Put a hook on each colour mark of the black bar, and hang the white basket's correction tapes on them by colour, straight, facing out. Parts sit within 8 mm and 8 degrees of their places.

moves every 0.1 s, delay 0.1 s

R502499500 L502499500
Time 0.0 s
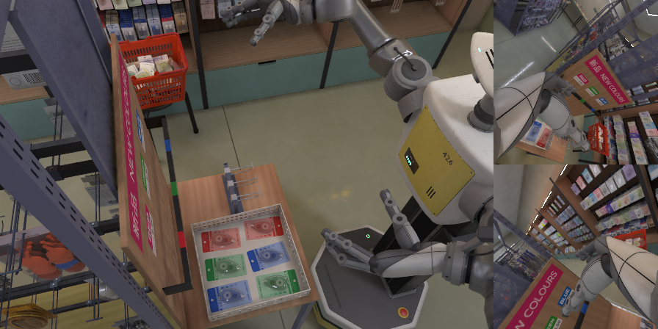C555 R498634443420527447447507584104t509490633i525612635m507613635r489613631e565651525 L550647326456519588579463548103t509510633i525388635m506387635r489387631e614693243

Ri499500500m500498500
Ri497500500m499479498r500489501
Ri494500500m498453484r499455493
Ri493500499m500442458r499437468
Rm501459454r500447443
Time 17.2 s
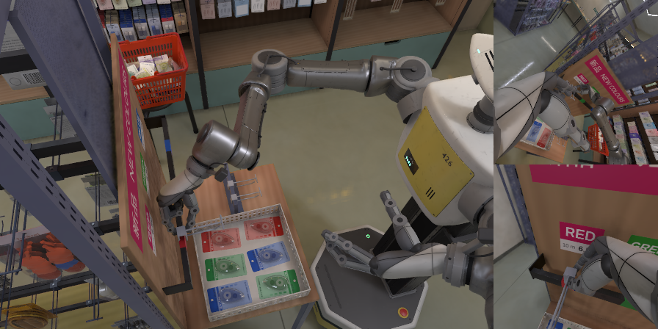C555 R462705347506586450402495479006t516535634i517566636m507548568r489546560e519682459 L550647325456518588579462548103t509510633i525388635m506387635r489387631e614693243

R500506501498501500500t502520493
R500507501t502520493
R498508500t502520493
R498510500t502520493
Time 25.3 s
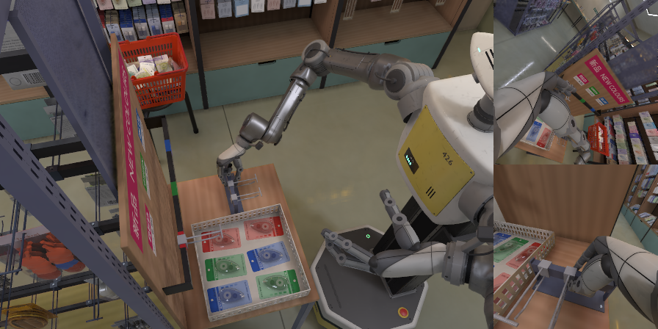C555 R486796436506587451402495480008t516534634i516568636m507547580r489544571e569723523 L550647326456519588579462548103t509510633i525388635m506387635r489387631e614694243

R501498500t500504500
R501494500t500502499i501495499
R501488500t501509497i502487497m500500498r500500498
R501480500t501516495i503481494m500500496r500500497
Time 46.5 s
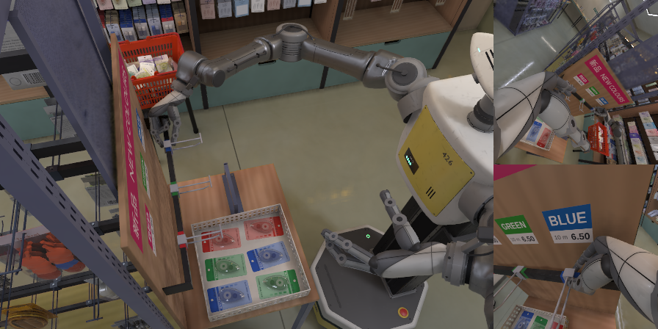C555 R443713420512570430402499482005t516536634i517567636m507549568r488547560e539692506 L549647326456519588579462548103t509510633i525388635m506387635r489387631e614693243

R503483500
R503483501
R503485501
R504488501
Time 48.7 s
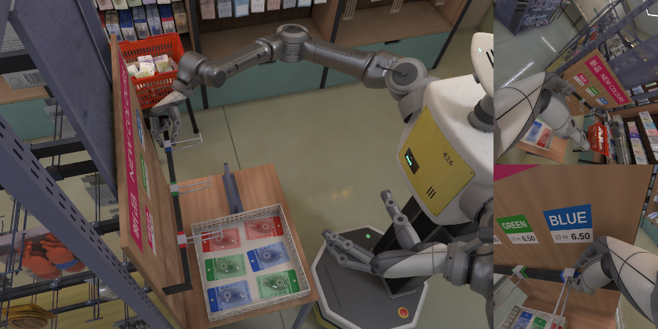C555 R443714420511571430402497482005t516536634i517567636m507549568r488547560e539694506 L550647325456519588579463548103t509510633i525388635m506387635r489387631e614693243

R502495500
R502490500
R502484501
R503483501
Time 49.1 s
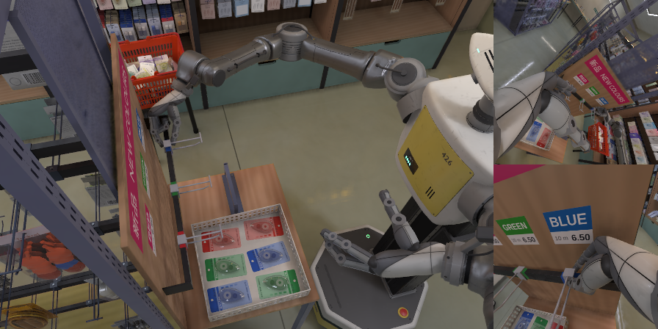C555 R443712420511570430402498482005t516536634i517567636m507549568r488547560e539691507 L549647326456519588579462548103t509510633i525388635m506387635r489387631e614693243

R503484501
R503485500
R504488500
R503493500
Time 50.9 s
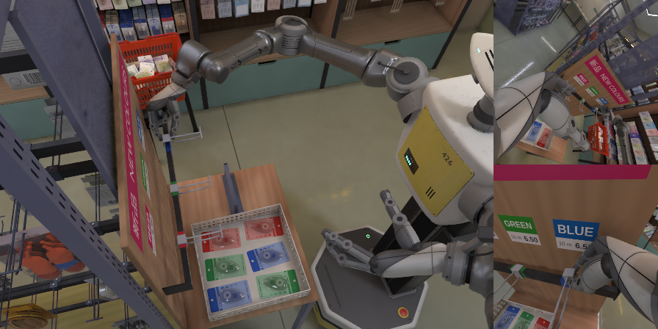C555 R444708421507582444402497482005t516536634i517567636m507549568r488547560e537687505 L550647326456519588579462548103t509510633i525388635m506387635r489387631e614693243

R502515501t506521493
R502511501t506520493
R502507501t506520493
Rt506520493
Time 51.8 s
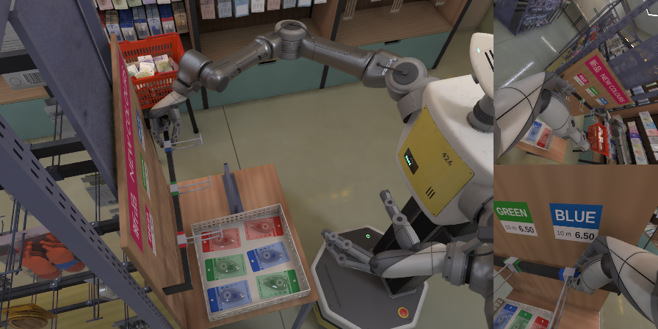C555 R444715421507582444402497482005t516537634i516568636m507549568r488547560e537690505 L550647326456519588579462548103t509510633i525388635m506387635r489387631e614693243

Ri501500500
R501499500t500499500i501500500
Rt500499500i500500499
Rt500497500i500502500
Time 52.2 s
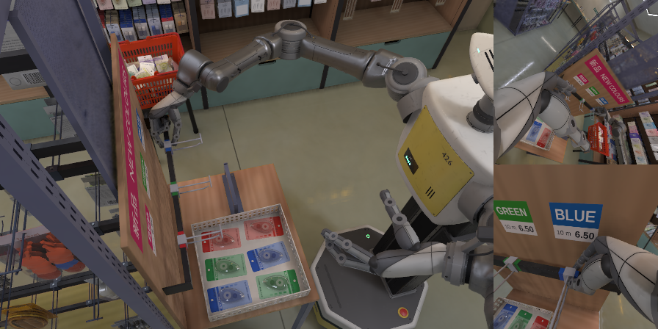C555 R444715421507582444402497482008t516535635i517570636m507549568r488547560e537690505 L550647326456519588579462548103t509510633i525388635m506387635r489387631e614693243

Rt499492499i499506499m500499504r500499503
Rt498490500i499509500m500499506r501497507
Rt498489500i499510500m500500506r501497507
Rt498490500i499510500m500500507r500498507
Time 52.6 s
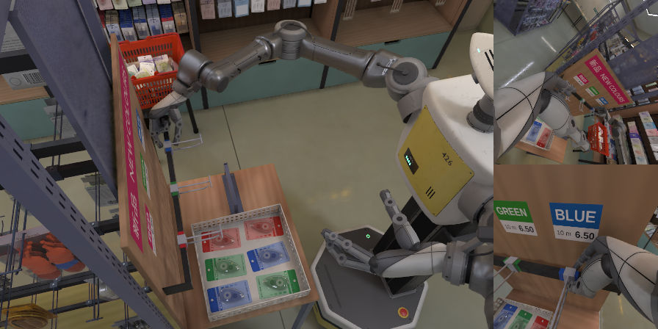C555 R444715421507582444402497482022t514525634i516579636m507548573r489544566e537690505 L550647326456519588579462548103t509510633i525388635m506387635r489387631e614693243

Rt499492500i500506500m499500506
Rm499499505r500500503
hold
hold
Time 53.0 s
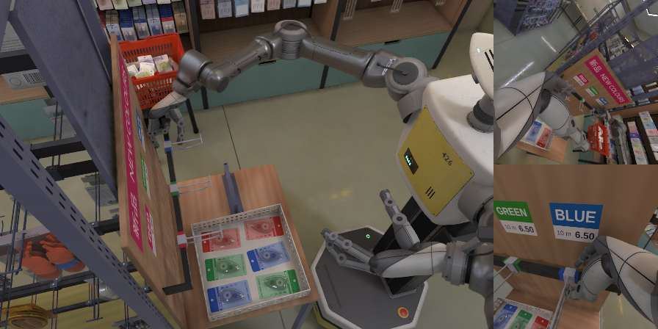C555 R444715421507582444402497482032t513517634i516585636m506547580r489544571e537690505 L550647326456519588579462548103t509510633i525388635m506387635r489387631e614693243

hold
R501498501
R501493504
R501487508e499492500
R500482512e501488502
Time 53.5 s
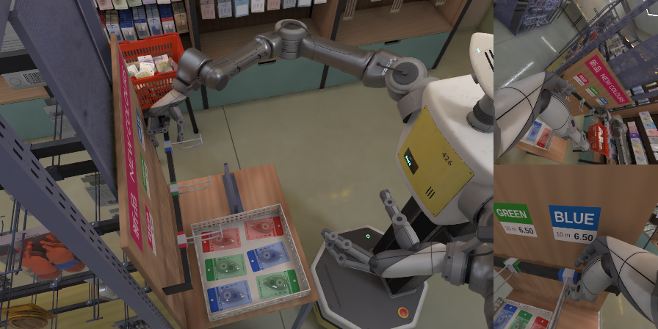C555 R443712422507582444402497482032t513517634i516585636m506547580r489544571e538688506 L550647326456519588579462548103t509510633i525388635m506387635r489387631e614693243

R500480514500499500500
R504483510502496502500
R510487504504493505500
R522490498505490508500
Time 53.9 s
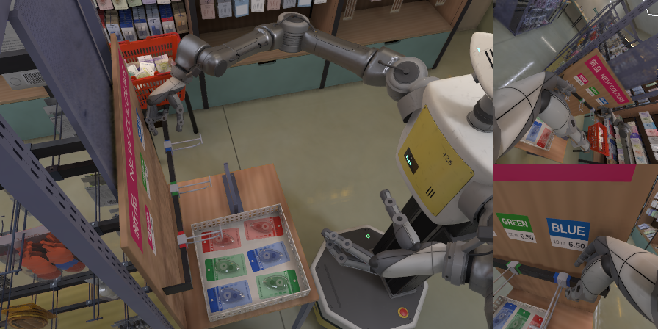C555 R445706426507584446403494477032t513517634i516585636m506547580r489544571e539684508 L550647326456519588579462548103t509510633i525388635m506387635r489387631e614693243

R533491493505487509500
R542495489505485509500
R547501484505485509500
R548508480506485509500
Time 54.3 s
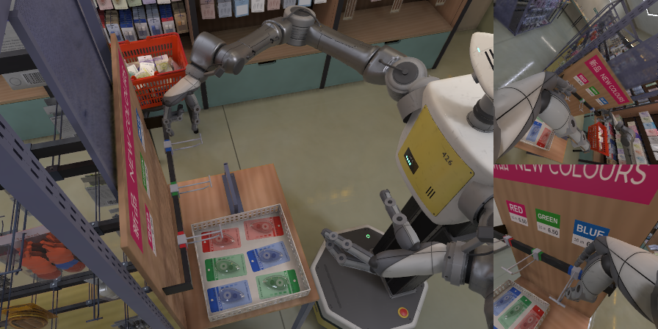C555 R461704422505589455411483457032t513517634i516585636m506547580r489544571e545682515 L550647326456519588579463548103t509510633i525388635m506387635r489387631e614693243

R547514477506485508500
R544521475506486508500
R541527474506487508500
R536532474507487508500
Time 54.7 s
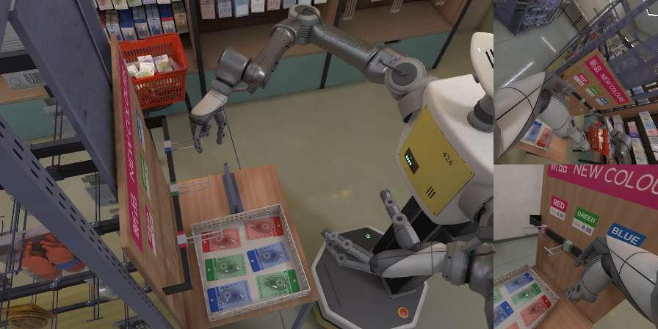C555 R479713412501594465424478438032t513517634i516585636m506547580r489544571e548686518 L550647326456519588579462548103t509510633i525388635m506387635r489387631e614693243

R531537474508487508500e492518490
R525541475508488508500
R520543477508489509500
R515546479508490509500
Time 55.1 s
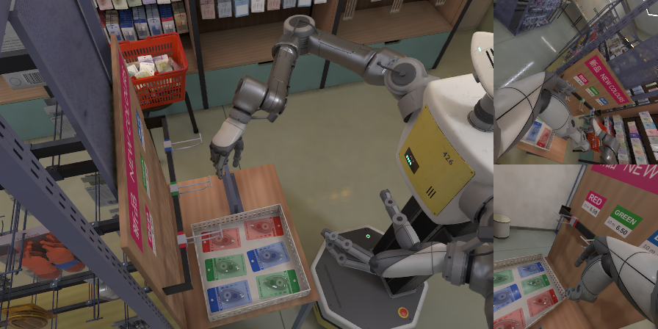C555 R490731402494597476440478423032t513517634i516585636m506547580r489544571e545696513 L550647326456519588579462548103t509510633i525388635m506387635r489387631e614693243

R511547480508490509500
R508549481508490509500
R504549483508490510500
R501551485508490511500
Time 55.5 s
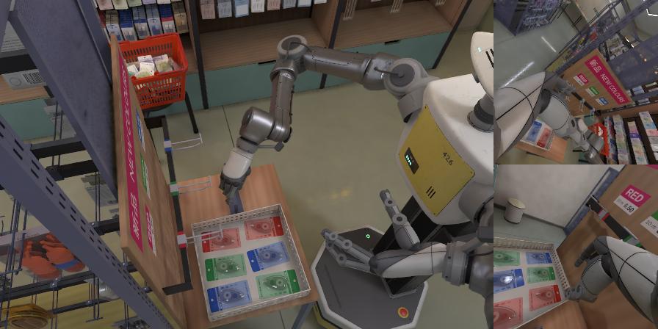C555 R492752394483598487455481413032t513517634i516585636m506547580r489544571e542710505 L550647326456519588579462548103t509510633i525388635m506387635r489387631e614693243

R499551486508490511500
R498551488509490511500
R496551489508489511500
R494551491508488512500e499522481
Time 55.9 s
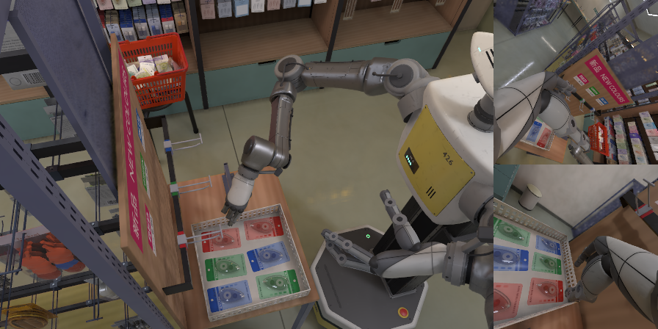C555 R490775388469595496473487405032t513517634i516585636m506547580r489544571e542723497 L550647325456519588579462548103t509510633i525388635m506387635r489387631e614693243

R493550493508488512500
R492545496507490510500
R491539498505491508500
R491529499503493506500
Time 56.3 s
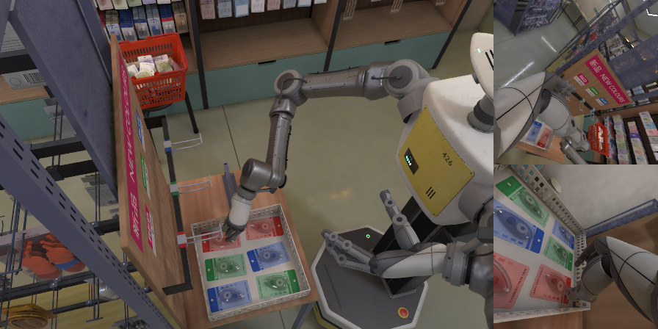C555 R486795386456590500490495401032t513517634i516585636m506547580r489544571e542731489 L550647325456519588579462548103t509510633i525388635m506387635r489387631e614693243

R494518500502496504500
R497508501
R500502501
hold
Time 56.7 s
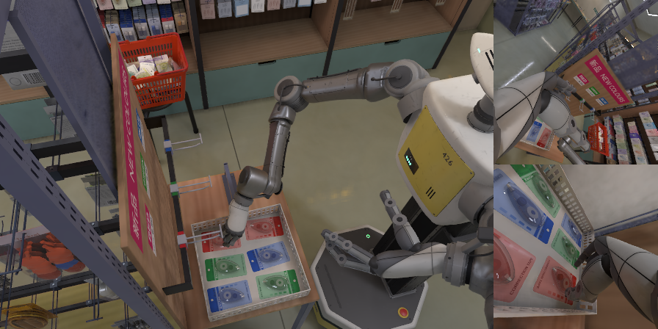C555 R484800385452588500494496400032t513517634i516585636m506547580r489544571e543733487 L550647325456519588579462548103t509510633i525388635m506387635r489387631e614693243

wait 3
R500499501
R500499502
hold
hold
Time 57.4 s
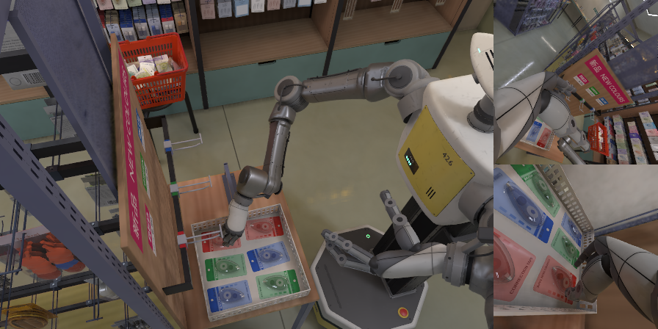C555 R483800386453588500494496400032t513517634i516585636m506547580r489544571e543733488 L550647325456519588579462548103t509510633i525388635m506387635r489387631e614693243

hold
R498505501
R494510502
R493513501
R492514501
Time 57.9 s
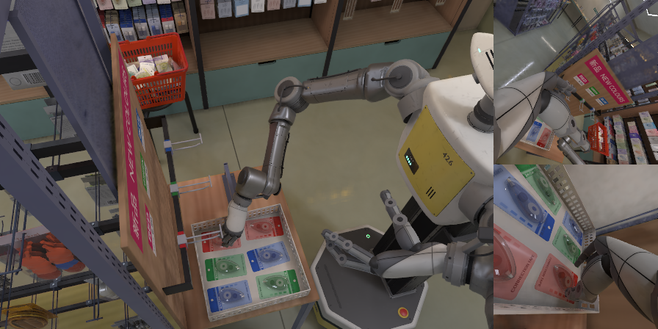C555 R481803386453588500494496400032t513517634i516585636m506547580r489544571e543734486 L550647325456519588579462548103t509510633i525388635m506387635r489387631e614693243

R493513501
R495511501
R498506501
hold
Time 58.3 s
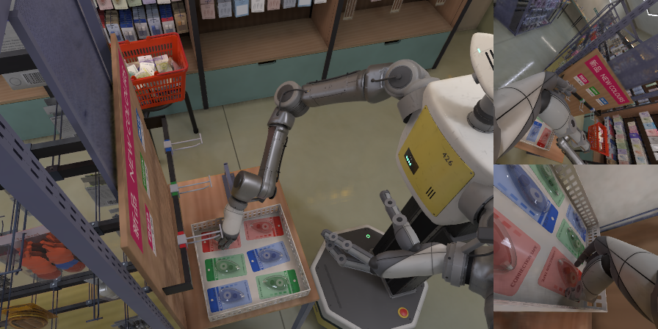C555 R478809386453588500494496400032t513517634i516585636m506547580r489544571e543736483 L550647325456519588579462548103t509510633i525388635m506387635r489387631e614693243

hold
Rt501503500i500498500
R500499500t501506500i500495500
Rt501506500i500495500
Rt501505500i500494500
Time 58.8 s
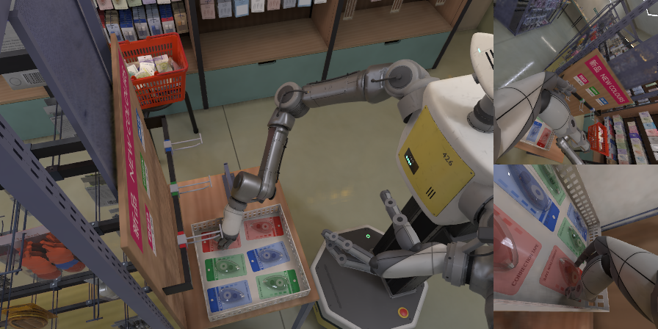C555 R478809386453588500494496400027t514521634i516582636m506547580r489544571e543736483 L550647325456519588579462548103t509510633i525388635m506387635r489387631e614693243

Rt500500499i500498500
Rt500504499i500494499m500500499
Rt501509498i501490498m501500497r500500497
Rt501512498i501489498m501500496
R501498501t501512498r500500497
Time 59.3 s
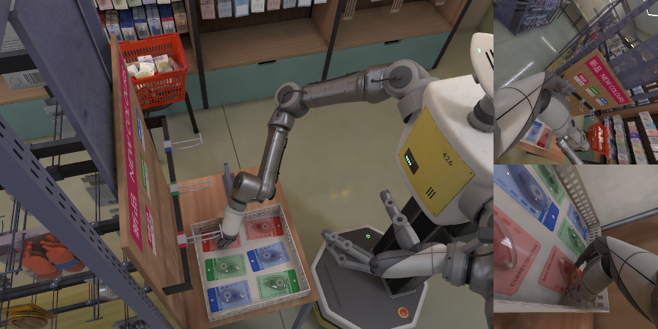C555 R478809386453588500494496400025t514522634i517579635m507547578r489544569e543736483 L550647325456519588579462548103t509510633i525388635m506387635r489387631e614693243

R503493500t501512498i501489498m500500497r500500497
R504486499t501511498m500500497r500500497
R506476498t501511498m500500497r500500497
R508467496500501501500t500511498m500500497r500501497
